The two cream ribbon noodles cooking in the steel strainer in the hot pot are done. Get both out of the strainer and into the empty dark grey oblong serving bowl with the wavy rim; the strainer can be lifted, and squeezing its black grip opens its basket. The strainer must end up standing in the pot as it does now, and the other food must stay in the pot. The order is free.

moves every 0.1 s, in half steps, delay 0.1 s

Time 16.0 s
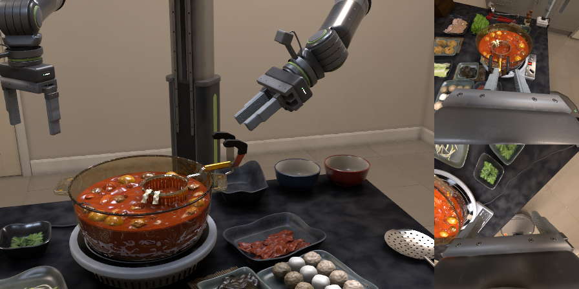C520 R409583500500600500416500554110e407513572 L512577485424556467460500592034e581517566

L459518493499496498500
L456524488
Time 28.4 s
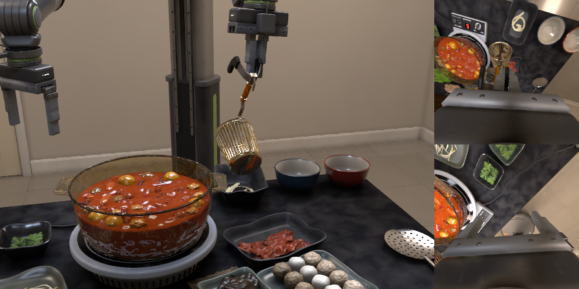C520 R409583499500600500416500554110e407513572 L519559507491599487592513537008e577463545

Re499498498 L495460466522472510500e514596504
Re500504500 L493468467523472512500e504596495
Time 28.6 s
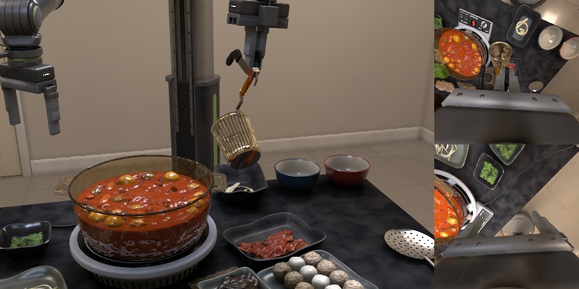C520 R409583499500600500416500554110e407512572 L518554502489599495587513548008e579470546

L489472469521472513500
L490476471519472512500
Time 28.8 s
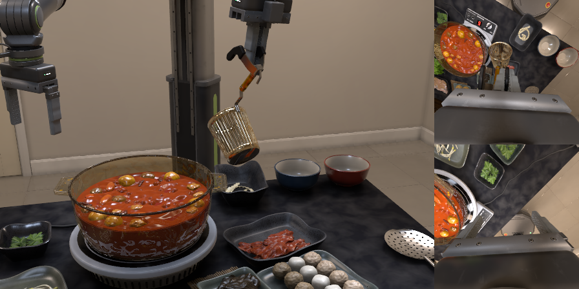C520 R410583500500600500416500554110e408513572 L518551498484599503580512558008e580479546

L493480472517472513500
L494486473518472515500
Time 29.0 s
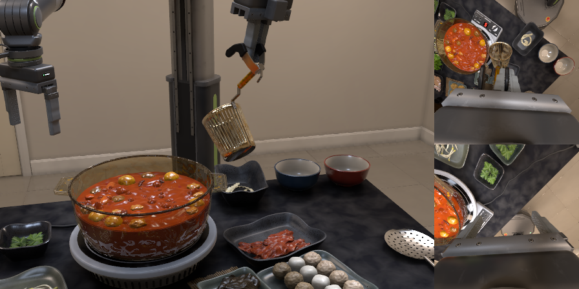C520 R409583499500600500416500554110e407513572 L517549495479597508573510567008e579485544

L496490477516470516500
L497492479513468515500
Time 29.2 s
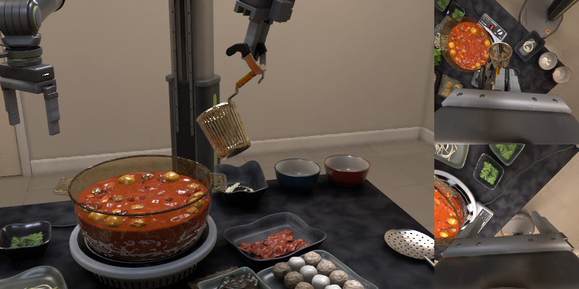C520 R409583499500600500416500554110e407513572 L516548491472595512565509576008e577490543

L496494481513470515500
L493498483513470515500
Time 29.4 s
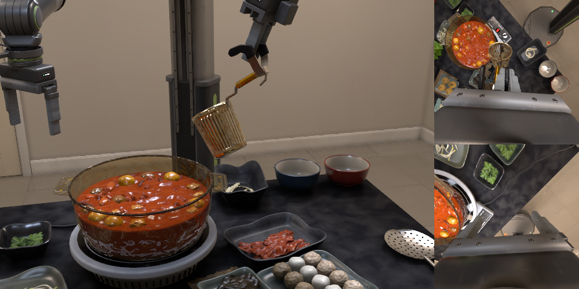C520 R409583499500600500416500554110e407513572 L516547488465593514554509583008e577492542

L491500484512468516500
L490502487510468517500
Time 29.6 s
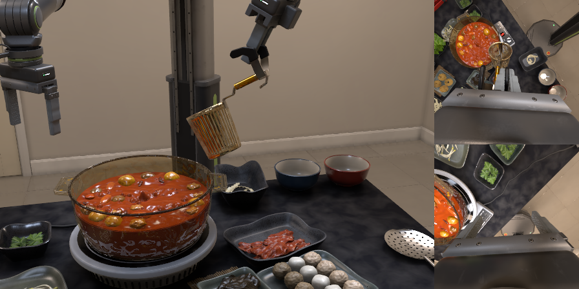C520 R409583499500600500416500554110e408513572 L515547486457589514544507590008e576495542

L492504491508468518500
L489504493508468518500
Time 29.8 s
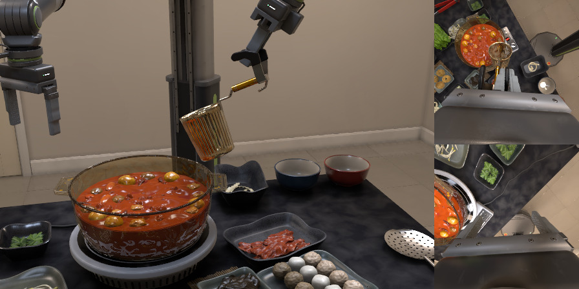C520 R409583499500600500416500554110e407513572 L514548484449585512532506595008e576496543

L488506495507468517500
L485508497505466518500
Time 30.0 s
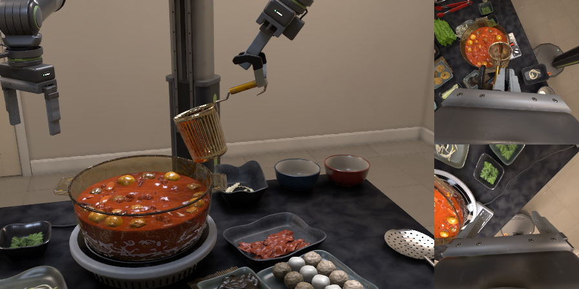C520 R409583499500600500416500554110e407513572 L512549483442581507519505598008e577496544

L482508497503466517500
L478510499503468517500
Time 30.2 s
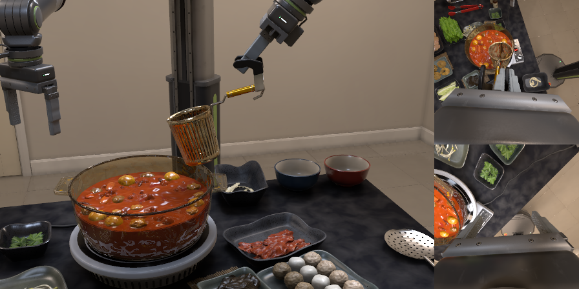C520 R409583499500600500416500554110e407513572 L510550482437577501506504600008e579495546

L478512501501468518500
L473516502500466516500
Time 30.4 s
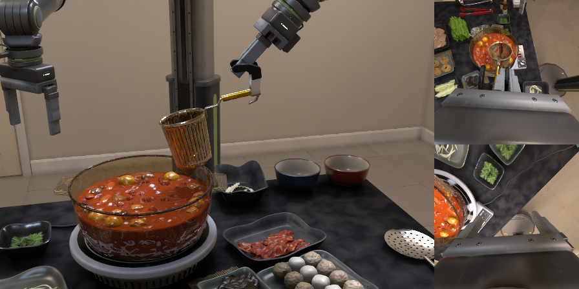C520 R409583499500600500416500554110e407513572 L508552481432573493493503600008e580496548

L471520503499466514500
L469528502497466515500
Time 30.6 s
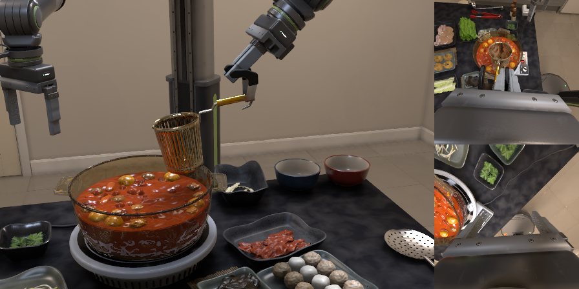C520 R409583499500600500416500554110e407513572 L505555481430569484479502598008e581497550

L470540501497468515500
L475560501498478513500
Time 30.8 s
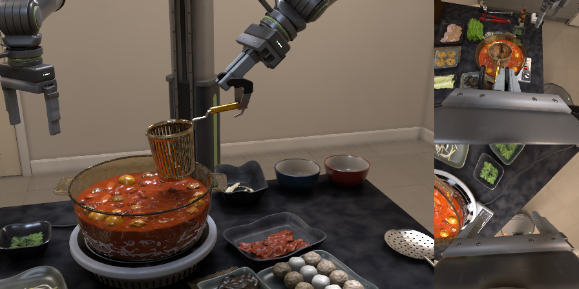C520 R409583499500600500416500554110e407513572 L502559481429565474466501594008e581502553

L485578502500486507500
L493580504
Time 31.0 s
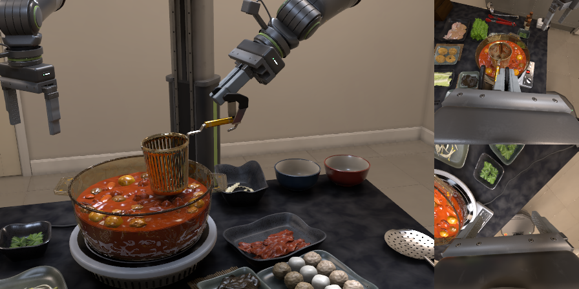C520 R409583499500600500416500554110e407513572 L499566480428562468460500591008e580512557

L498570504
L499558503
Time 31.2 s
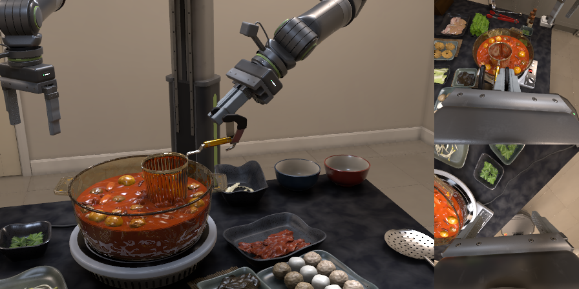C520 R409583499500600500416500554110e407513572 L499575480428561467458500591008e576523560

L500546504
L500530504
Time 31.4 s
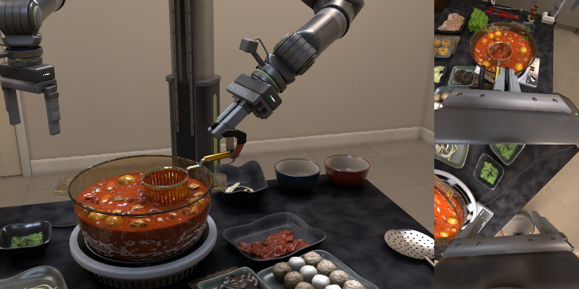C520 R409583499500600500416500554110e407513572 L499582480428562467458500591008e572530562

L500516504
L502508503
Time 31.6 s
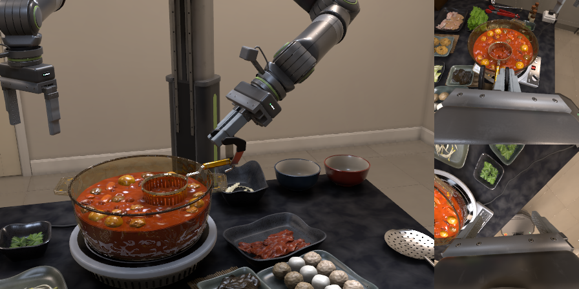C520 R409583499500600500416500554110e407513572 L499585480428561467458500591008e570533563

hold
hold
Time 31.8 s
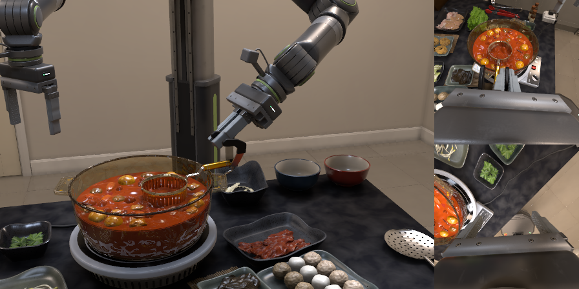C520 R409583500500600500416500554110e407513572 L499585481428560467458500591008e570533563

hold
L499500503501500497526
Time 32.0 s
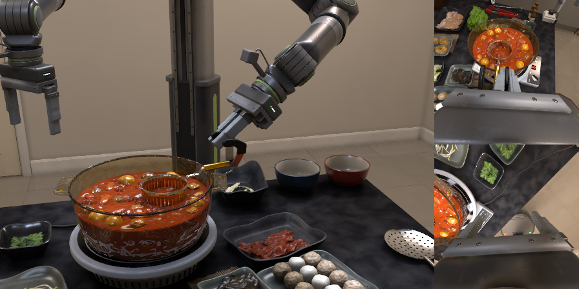C520 R409583500500600500416500554110e407513572 L499585480428561467458500591008e570533563

hold
hold
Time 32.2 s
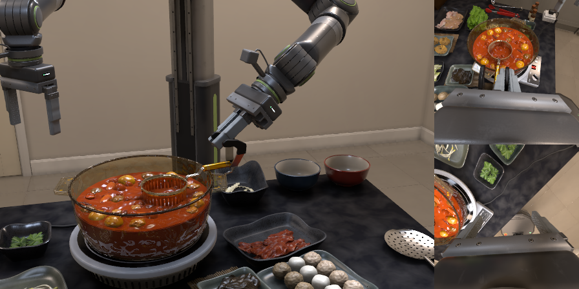C520 R409583500500600500416500554110e407513572 L499586480428561467458500591008e570534563

hold
hold
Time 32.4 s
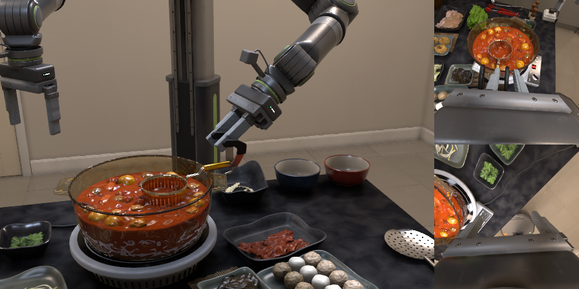C520 R409583499500600500416500554110e407513572 L499586480428561467458500591034e569534563

hold
L506490506
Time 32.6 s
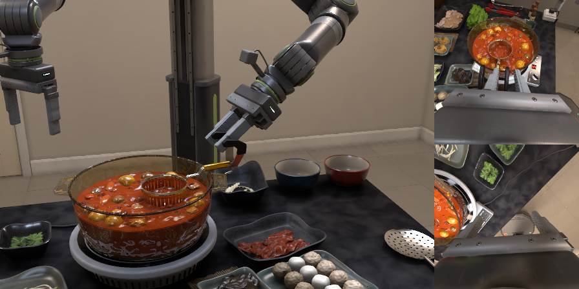C520 R409583499500600500416500554110e407513572 L499586480428562467458500591034e569534563

L518482511
L533470518
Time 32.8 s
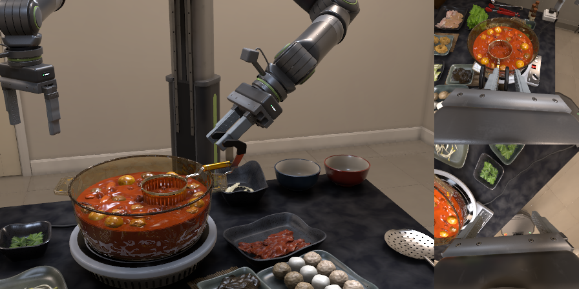C520 R409583499500600500416500554110e407513572 L500585481428562467458500591034e570533563

L547452526
L556442530
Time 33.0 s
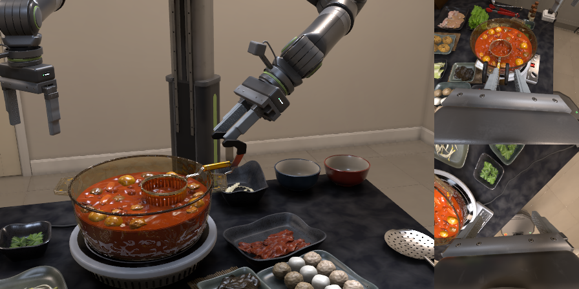C520 R409583499500600500416500554110e407513572 L504581483428562467458500591034e574528564

L556438530
L546444524
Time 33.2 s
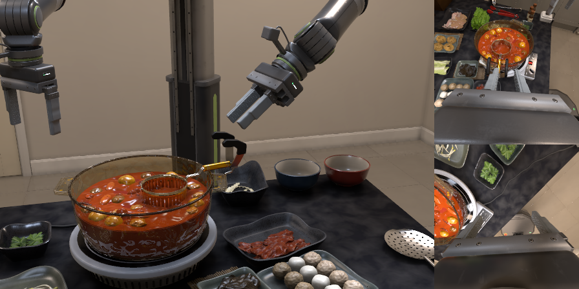C520 R409583500500600500416500554110e408513572 L511575486429562467458500591034e581516564

L531456517
L515472510
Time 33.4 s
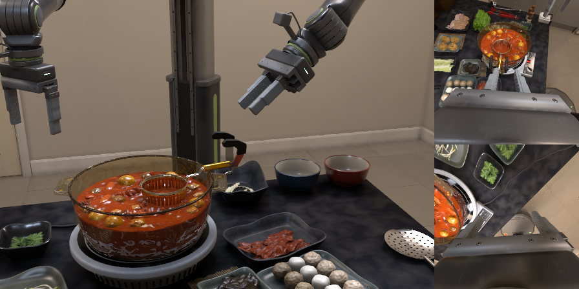C520 R409583500500600500416500554110e407513572 L515569488429562467458500591034e586503564

hold
L502496503
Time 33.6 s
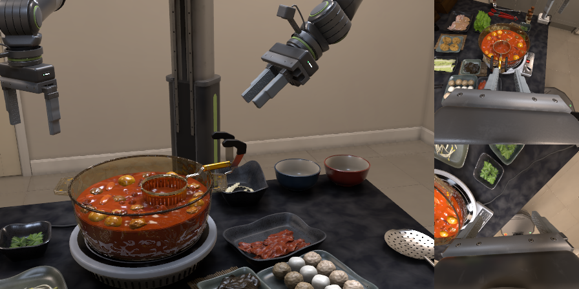C520 R409583500500600500416500554110e407513572 L517567489429562467458500591034e587496562

hold
hold
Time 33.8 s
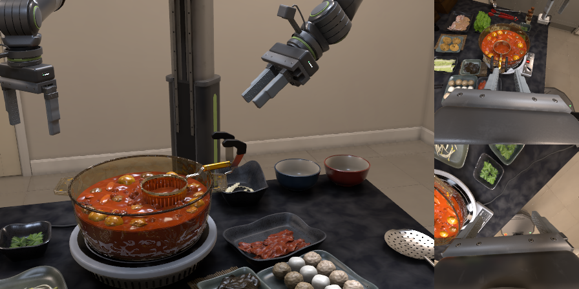C520 R409583499500600500416500554110e407513572 L517567489429562467458500591034e587496562

hold
L500496504
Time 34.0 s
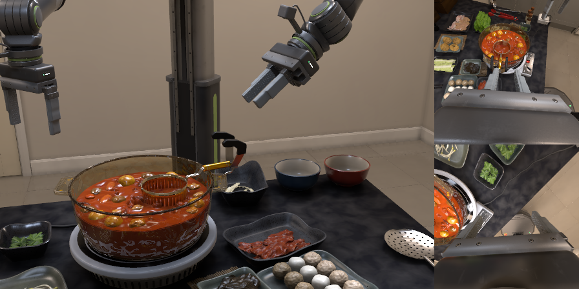C520 R409583499500600500416500554110e407513572 L517567489428562467458500591034e587496562

L501494506
hold
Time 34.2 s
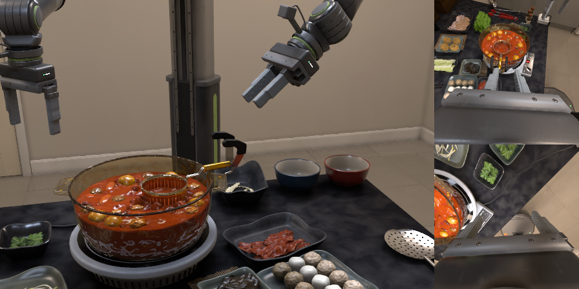C520 R409583499500600500416500554110e407513572 L517567489428562467458500591034e587495562

L501496506
hold
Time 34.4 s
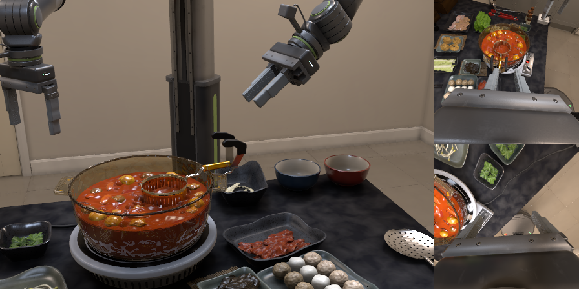C520 R409583499500600500416500554110e407513572 L517567489428562467458500591034e587495562

hold
hold
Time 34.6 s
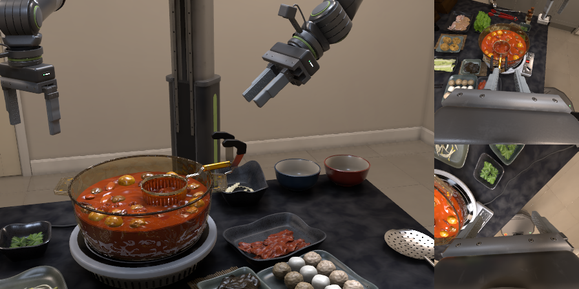C520 R409583500500600500416500554110e407513572 L517567489428562467458500591034e587495562

hold
hold
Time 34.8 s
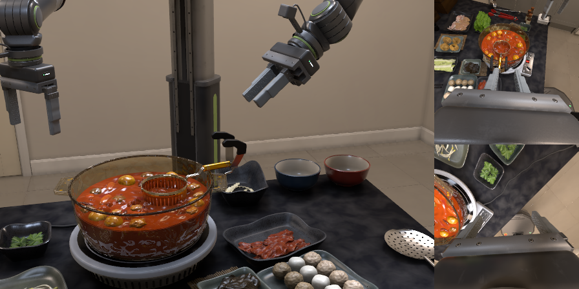C520 R409583500500600500416500554110e407513572 L517567489428562467458500591034e587495562

hold
hold
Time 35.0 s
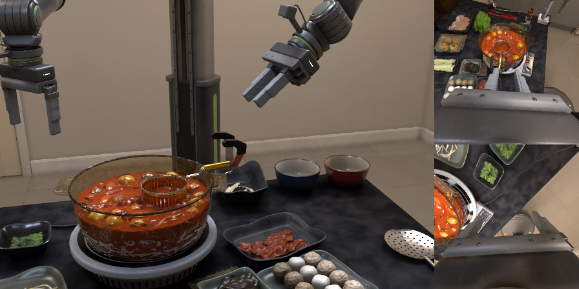C520 R409583500500600500416500554110e407513572 L517567489428562467458500591034e587495562

hold
hold
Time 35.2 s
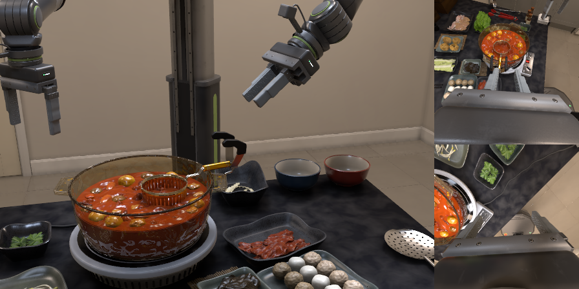C520 R409583500500600500416500554110e407513572 L517567489428562467458500591034e587495562

hold
hold
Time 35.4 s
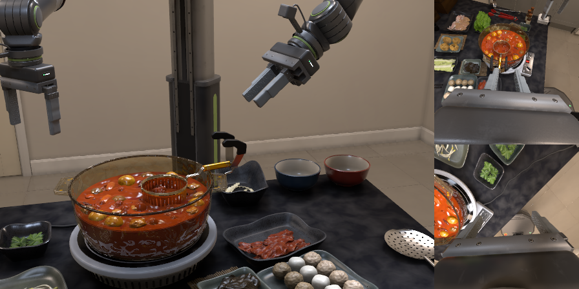C520 R409583500500600500416500554110e407513572 L517567489428562467458500591034e587495562

hold
hold
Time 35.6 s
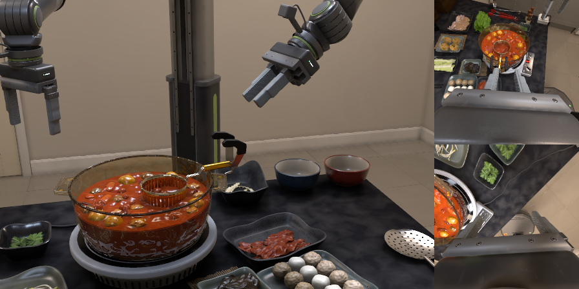C520 R409583500500600500416500554110e407513572 L517567489428562467458500591034e587495562

hold
hold
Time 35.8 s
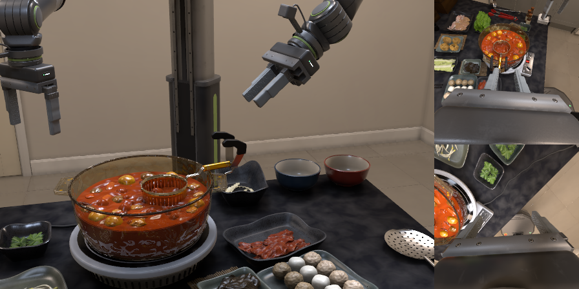C520 R409583500500600500416500554110e407513572 L517567489428562467458500591034e587495562

done
